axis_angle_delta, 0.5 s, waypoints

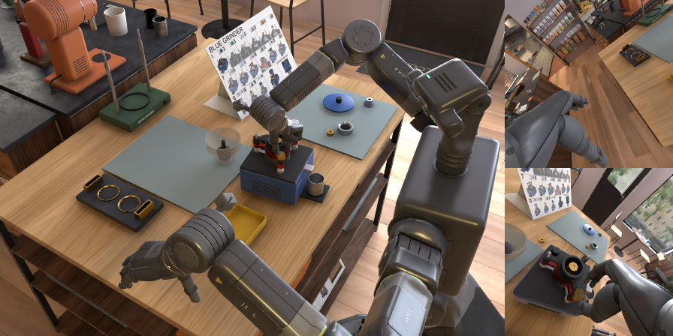R 452 -152 214, 0 0 -100, -12 -99 0, 34, tips 15 22 124, 23 71 125, 6 71 125, -10 40 66, -21 39 60. L 398 487 408, 0 0 -100, -100 0 0, 96, tips 15 12 123, 21 -106 124, 4 -106 125, -13 -107 122, -28 -104 102. Base. Camera 27 858 1142, 34 -65 -68, -90 -44 -2

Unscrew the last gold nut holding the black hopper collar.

right position: 0.3 -0.2 -2.9; rotation: 0.10 0.73 0.67 0.1; gripper: 3.4; thumb: 0.0 0.0 0.0; index: 0.0 0.0 0.0; middle: 0.0 0.0 0.0; ring: 0.0 0.0 0.0; little: 0.0 0.0 0.0
left position: 0.0 0.0 0.0
